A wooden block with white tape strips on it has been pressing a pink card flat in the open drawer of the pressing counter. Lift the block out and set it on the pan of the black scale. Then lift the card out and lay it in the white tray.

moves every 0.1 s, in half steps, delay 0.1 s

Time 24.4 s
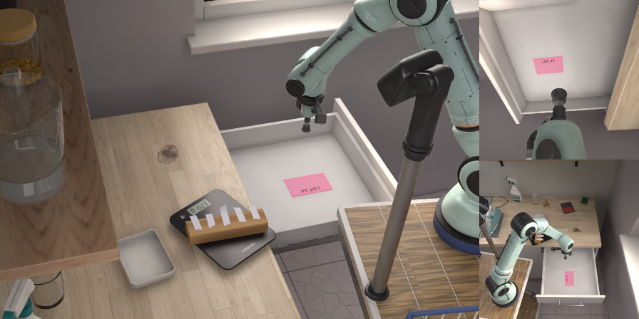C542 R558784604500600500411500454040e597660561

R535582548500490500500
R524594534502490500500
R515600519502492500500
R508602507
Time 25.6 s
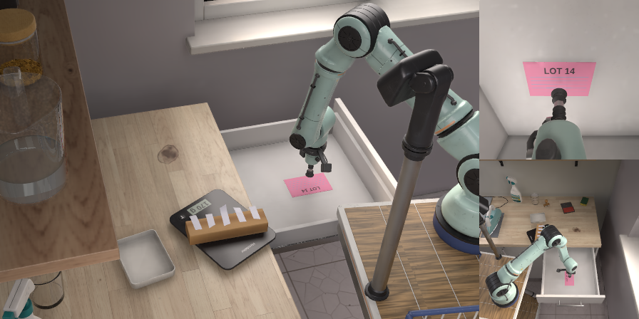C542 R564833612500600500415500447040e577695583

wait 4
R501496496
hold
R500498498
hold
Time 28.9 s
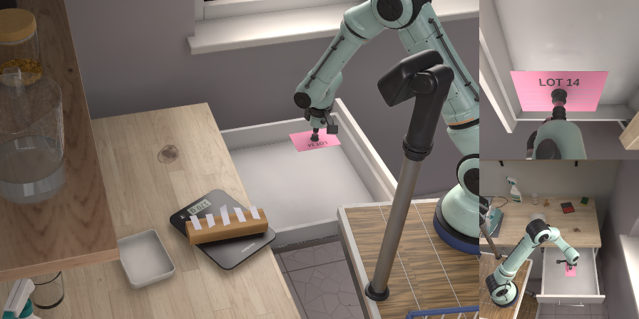C542 R563797613500600500415500447000e594668571

R502492498
hold
hold
hold
hold
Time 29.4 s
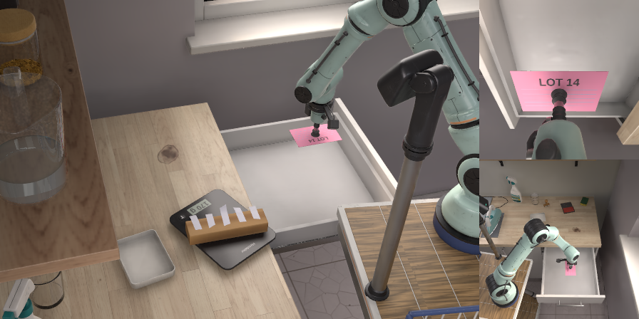C542 R564796613500600500415500447000e594667571

R492486490500502500500
R481474478500506500500
R467460462500510500500
R454450451500516500500
R443448439500520500500
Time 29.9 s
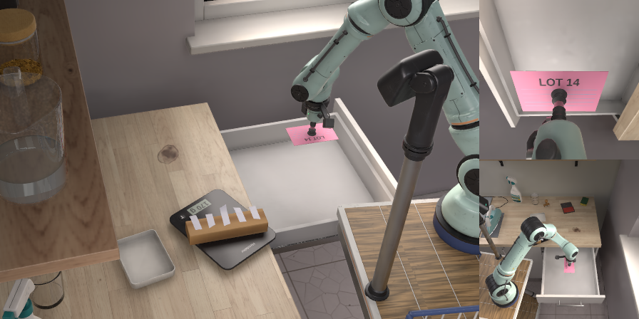C542 R558789607500600500412500452000e594663563

R436452432500524500500
R433460427500528500500
R430468423500530500500
R428480424500530500500
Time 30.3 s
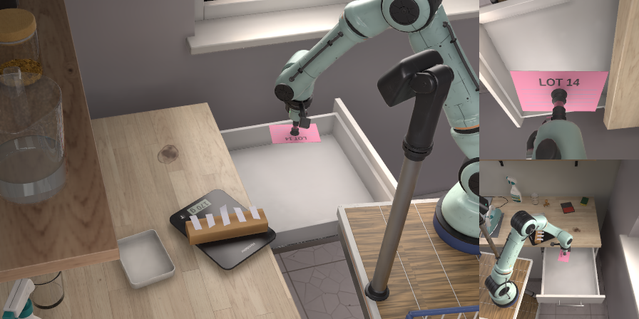C542 R544780592500600500404500471000e591660550

R427488422500532500500
R429494421500534500500
R429496421500536500500
R428498424500536500500
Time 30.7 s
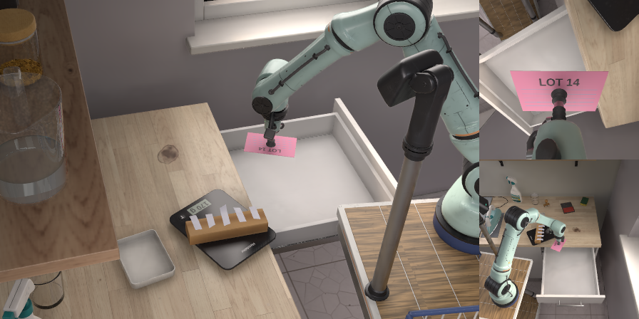C542 R527777575500600500400500495000e584663538

R428500424500534502500
R430500423500536502500
R430498423500536500500
R430498423500536500500
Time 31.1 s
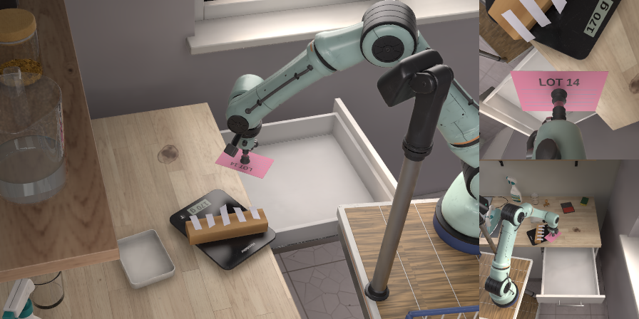C542 R511778558500600500403500523000e576669527

R429498421500534502500
R427498422500534502500
R427498422500534500500
R429498421500532500500
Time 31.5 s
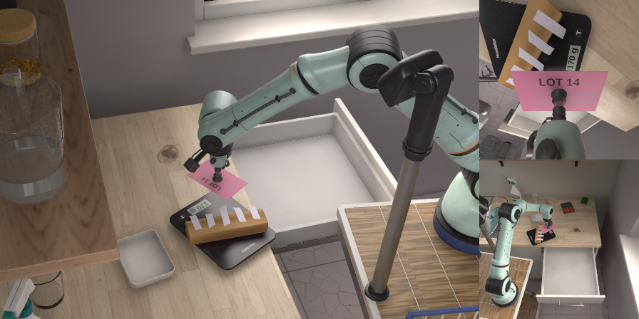C542 R495777541500600500412500548000e568677517

R427498422500530502500
R428500424498528502500
R430500423498524500500
R429502421500522500500
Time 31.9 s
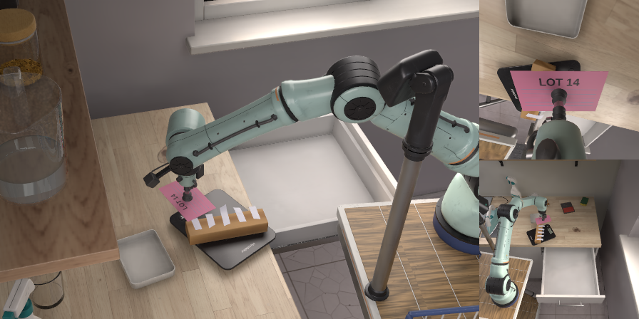C542 R478778524500600500425500566000e561690508

R429508421500518502500
R435518430500512502500
R444526441
R463532461
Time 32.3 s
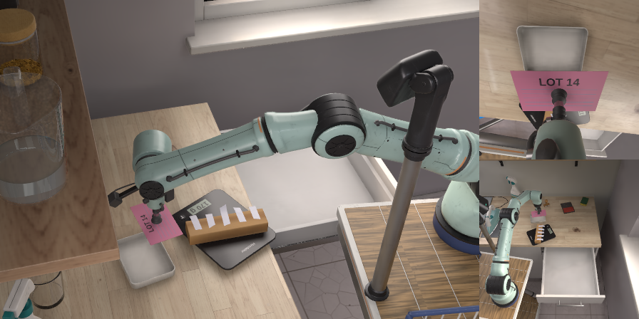C542 R463781508500600500433500575000e553710503

R483532479
R496518493
hold
R502498500
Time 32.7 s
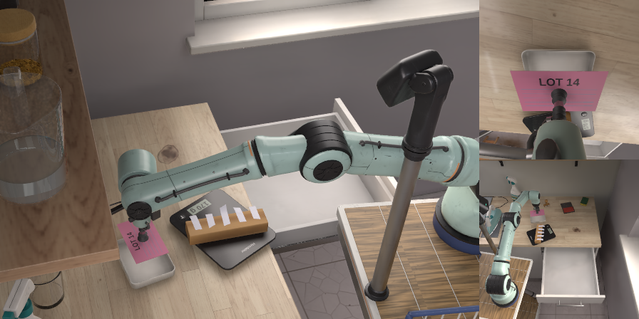C542 R459786504500600500433500575000e551716502

R502498500500502500500
R502498500
hold
R502500500
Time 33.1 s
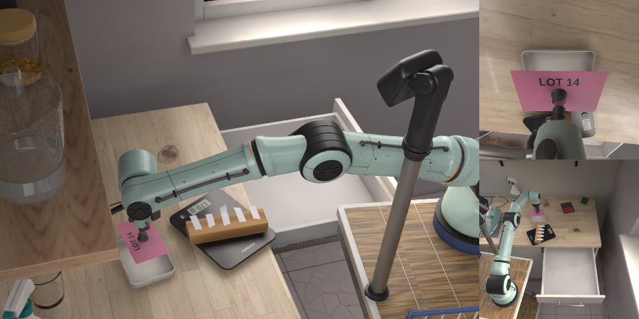C542 R459786504500600500434500575000e551716502

R502514498
R501530496
R501544496500498500500
R502550498
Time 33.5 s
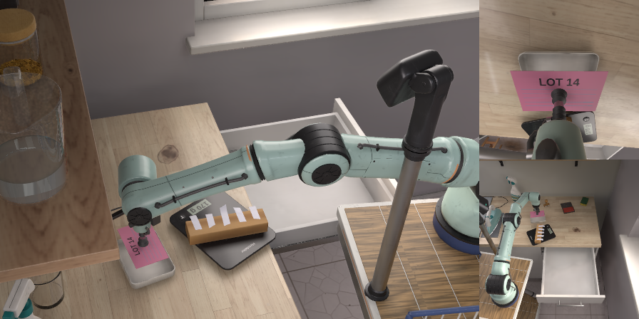C542 R459793503500600500434500575000e550720502

R502542498
R502528498
R502524500
R502522500
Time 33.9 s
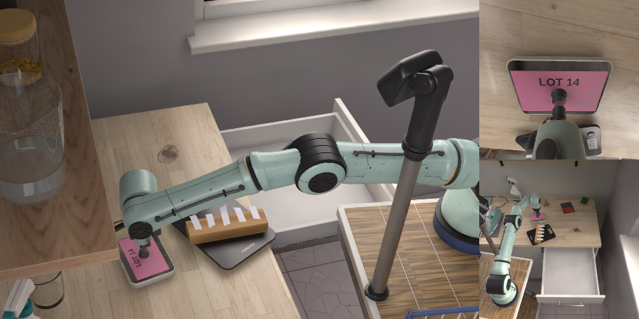C542 R459801503500600500433500575000e549724502

R502520500
R502518500
R502510500
hold
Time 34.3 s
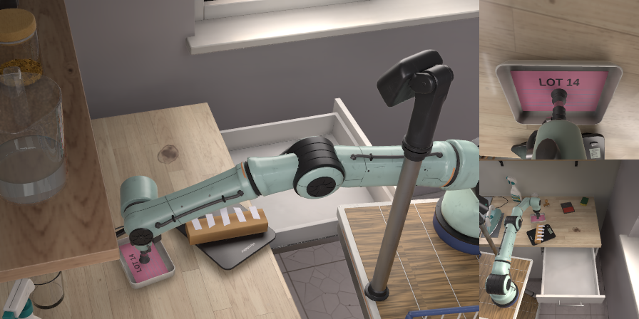C542 R459804503500600500433500575000e548727502

hold
R502502498500500500530
R502500498
R502498500
R502494500
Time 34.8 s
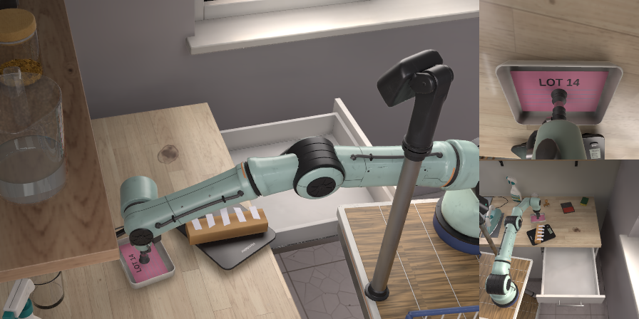C542 R459805503500600500433500575040e548727502

R502484500
R504472499
R506454501
R511436502
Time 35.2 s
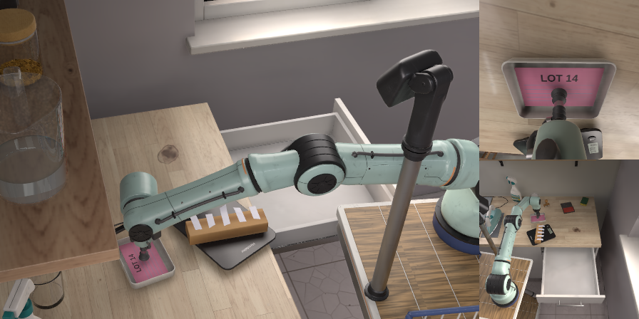C542 R459799503500600500433500575040e549722502

R519420502
R526410505
R531414510
R533426511
